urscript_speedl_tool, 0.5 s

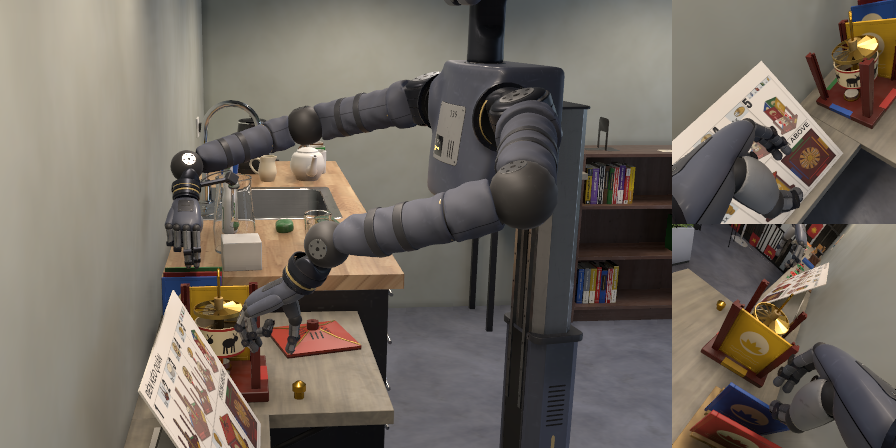R -307 522 1818, 1 100 -5, 10 -5 -99, 16, tips 15 31 124, 24 62 125, 6 62 125, -10 41 66, -21 39 60. L -99 531 1352, 3 99 13, 97 0 -26, 44, tips 15 -17 124, 23 -76 126, 6 -77 126, -10 -40 66, -22 -39 59. Base. Camera 735, 0 23 97, 100 -1 0

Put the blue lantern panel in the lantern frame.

speedl(in_tool([-0.006, -0.012, 0.016, 0.01, 0.00, -0.01]), a=5) # right
rq_move(212) # right
set_thumb([0.000, 0.000, 0.000]) # right
set_index([0.000, 0.000, 0.000]) # right
set_middle([0.000, 0.000, 0.000]) # right
set_ring([0.000, 0.000, 0.000]) # right
set_little([0.000, 0.000, 0.000]) # right
speedl(in_tool([0.000, 0.000, 0.000, 0.00, 0.00, 0.00]), a=5) # left
rq_move(139) # left
set_thumb([0.000, 0.000, 0.000]) # left
set_index([0.000, 0.000, 0.000]) # left
set_middle([0.000, 0.000, 0.000]) # left
set_ring([0.000, 0.000, 0.000]) # left
set_little([0.000, 0.000, 0.000]) # left
set_base([0.000, 0.000, 0.000])
